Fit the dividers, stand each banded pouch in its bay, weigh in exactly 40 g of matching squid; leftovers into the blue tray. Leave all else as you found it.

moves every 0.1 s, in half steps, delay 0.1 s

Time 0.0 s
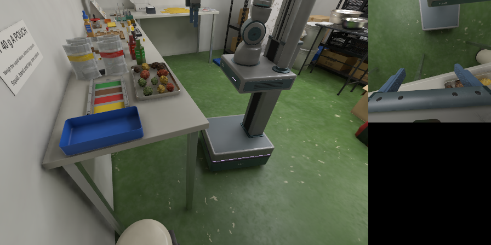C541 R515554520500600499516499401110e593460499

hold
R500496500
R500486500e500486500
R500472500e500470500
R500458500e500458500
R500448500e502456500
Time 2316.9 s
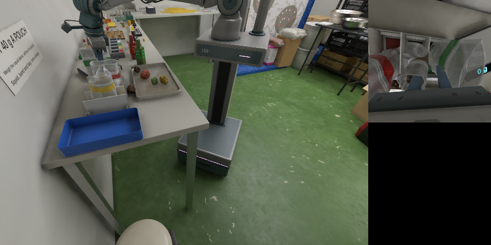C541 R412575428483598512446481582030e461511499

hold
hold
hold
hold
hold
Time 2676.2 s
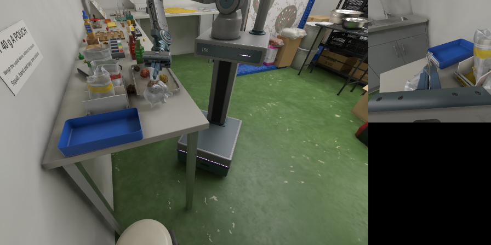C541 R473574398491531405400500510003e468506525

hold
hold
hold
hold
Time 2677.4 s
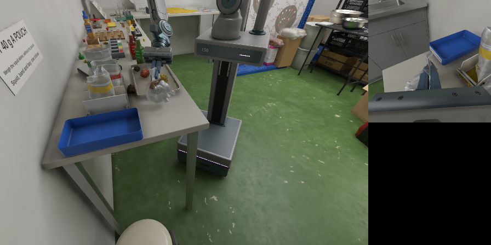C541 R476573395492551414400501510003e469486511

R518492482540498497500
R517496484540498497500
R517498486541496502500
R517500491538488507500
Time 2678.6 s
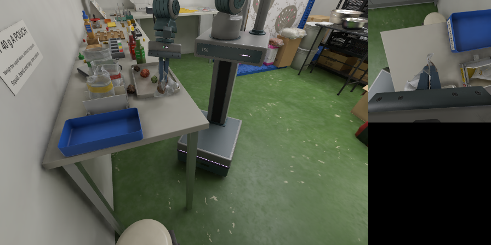C541 R484575390491594468405483475003e506446454

R509510498533478516500e554504439
R511510499533476516500
R509510498529476515500
R509508498522470511500
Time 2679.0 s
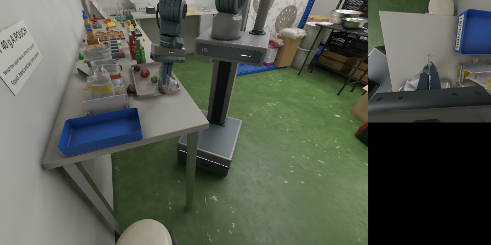C541 R486577390484598487413480456003e517446442

R507506498515464505500
R506506500509460498500
R506508500507460498500
R509508498506460495500
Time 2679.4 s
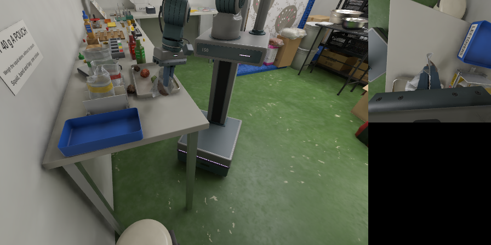C541 R487578390483598493425482436003e519448438

R509508498507460496500
R504506499507460496500
R506506502507460496500e469510514
R508508502506460495500
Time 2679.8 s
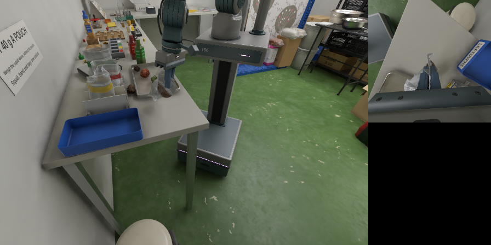C541 R489580389488599494449488415003e514449440

R506508502506460495500
R506508500505460497500
R506508500507458498500
R506508502507458496500
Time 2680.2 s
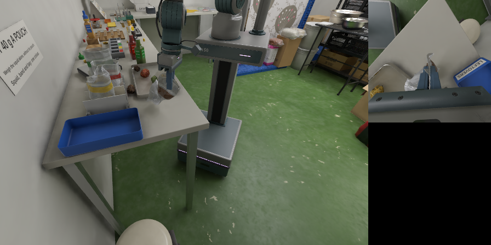C541 R490582389492600495475493404003e508452442

R504508501507460496500
R503512503507462496500e471518506
R506520502505466497500e473522500
R504540501502478499500e477530485
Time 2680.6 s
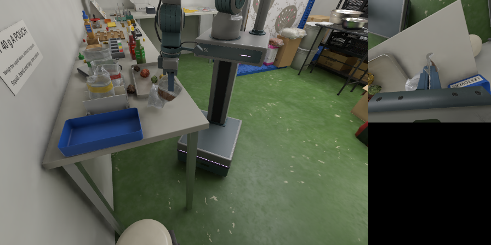C541 R491584390496600498503499400003e503455443

R502556501
R502544499
R502518499500500500500
hold
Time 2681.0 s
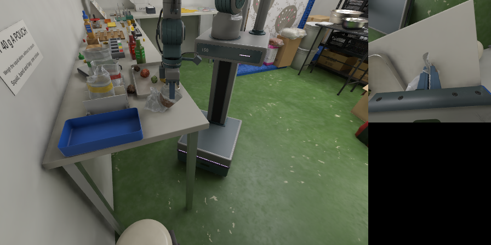C541 R492592390496600499509499400003e500460439

R499502502
hold
hold
hold
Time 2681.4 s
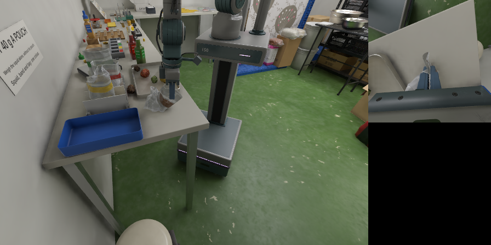C541 R492592390496600499510499400003e500460439

hold
hold
hold
hold
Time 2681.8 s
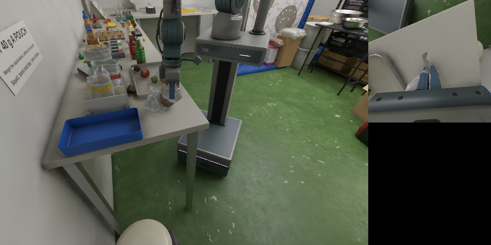C541 R492592390496600499510499400003e500460439

hold
hold
hold
hold
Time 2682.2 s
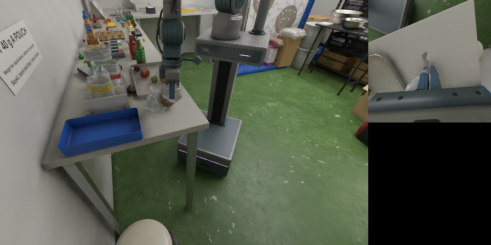C541 R492592390496600498510499400003e500460439

hold
hold
hold
hold
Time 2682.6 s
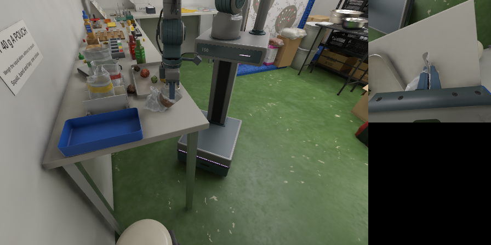C541 R492592390496600498510499400003e500460439

hold
hold
hold
hold
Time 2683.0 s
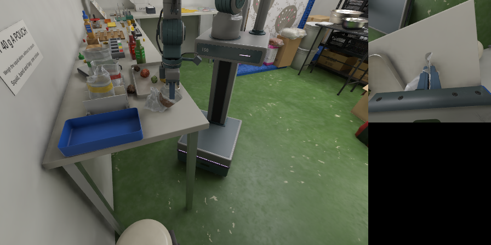C541 R492592390496600499510499400003e500460439

hold
hold
hold
hold
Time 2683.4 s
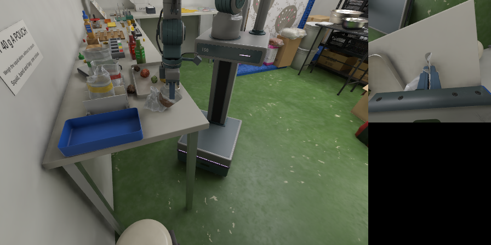C541 R492592390496600499510499400003e500460439

hold
hold
hold
hold
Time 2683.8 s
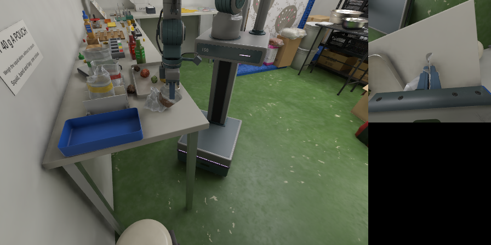C541 R492592390496600499509499400003e500460439

hold
hold
hold
hold
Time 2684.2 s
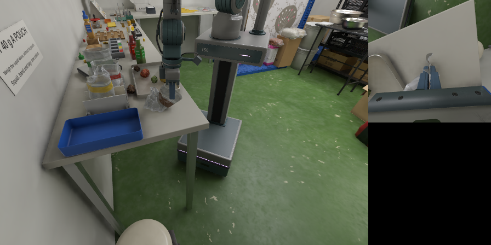C541 R492592390496600499509499400003e500460439

hold
hold
hold
hold
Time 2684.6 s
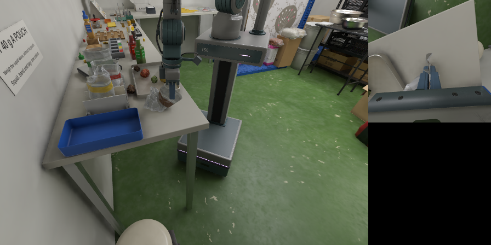C541 R492592390496600499509499400003e500460439

hold
hold
hold
hold
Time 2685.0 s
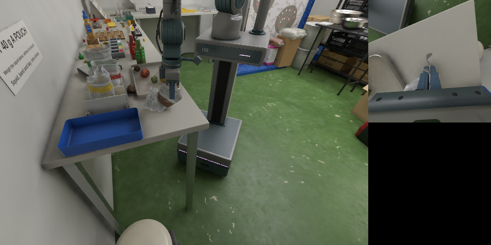C541 R492592390496600499509499400003e500460439

hold
hold
hold
hold
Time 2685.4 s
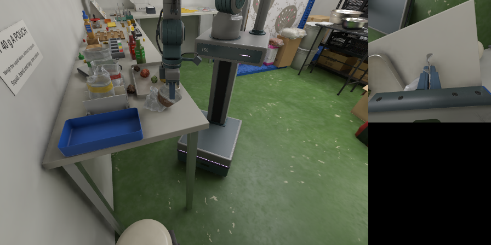C541 R492592390496600499509499400003e500461439

hold
hold
hold
hold
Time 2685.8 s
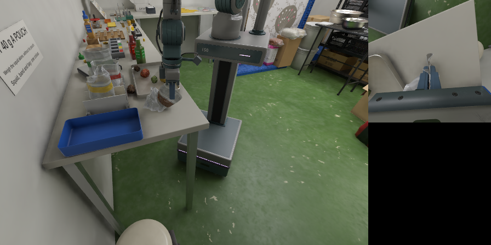C541 R492592390497600499509499400003e500461439

hold
hold
hold
R501502498501486498500
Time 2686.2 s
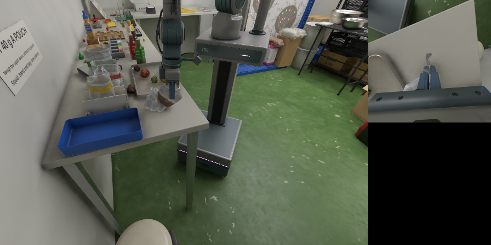C541 R492592390496600499509499400003e500461439

R501504496501472498500
R502504494502464499500
R504504495502464499500
R504504495503464497500
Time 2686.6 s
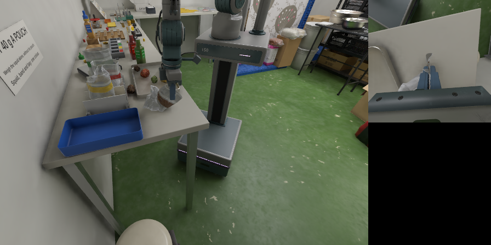C541 R492593389497600499528500404003e498462440

R501506496501464496500
R501504496501466496500
R501504496501468498540e479516508
R501504496502478499540
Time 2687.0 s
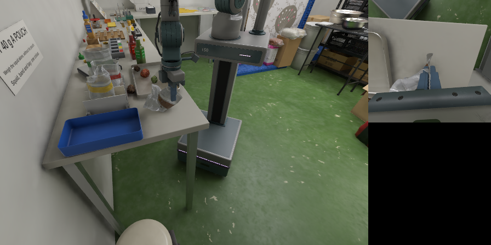C541 R493593388499600500551500414006e495464441

R501502498501492498540
R500500500500500500540
R500500500500500500531
R500500500
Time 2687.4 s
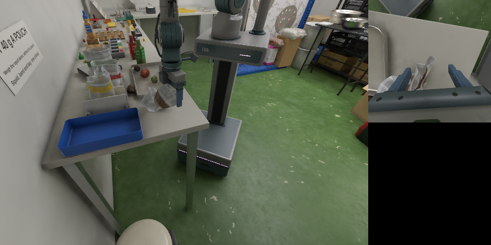C541 R493594388500600500556500417083e492466442

hold
R498504499
R498510499
R496510499
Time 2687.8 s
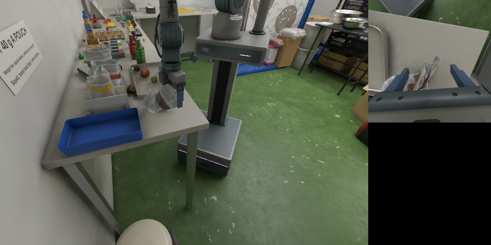C541 R492594388500600500557500418092e492466442

hold
hold
hold
hold
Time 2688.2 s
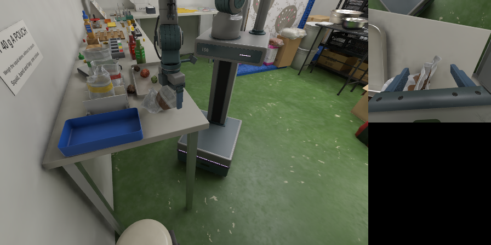C541 R492595388500600500557500418092e492467441

hold
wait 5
R496470499500508500500
R488438497500518500500
R469414491500526500500
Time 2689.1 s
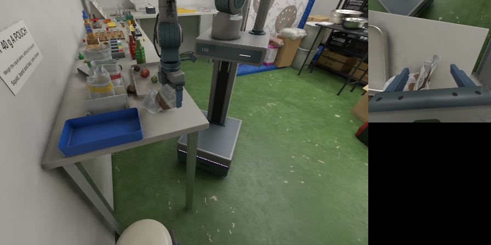C541 R492592387500600500554500416092e492466442

R455416484500530500516
R442442478500526500500e493492523
R444474479500518500500
R462496487
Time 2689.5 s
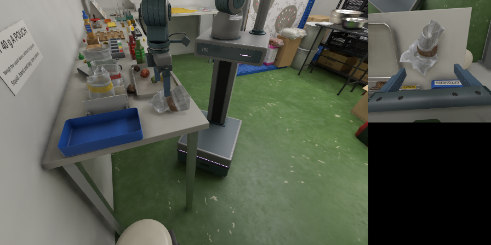C541 R482577384500600500537500407108e494459448

hold
hold
hold
hold
